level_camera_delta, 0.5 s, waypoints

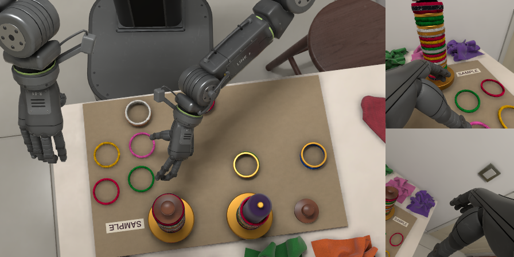R -207 901 235, 0 100 0, 2 0 -100, 81, tips 13 -10 103, 18 89 104, 3 90 105, -11 90 102, -24 88 86. L -72 1281 265, -60 78 -18, -22 6 97, 81, tips 12 8 104, 20 -87 105, 5 -88 105, -8 -34 56, -18 -33 50. Camera 1370, 1 97 25, 100 -1 0

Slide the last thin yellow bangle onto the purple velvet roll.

R500500500500500500500 L386547517500520500500t500500500i500500500m500500500l500500500
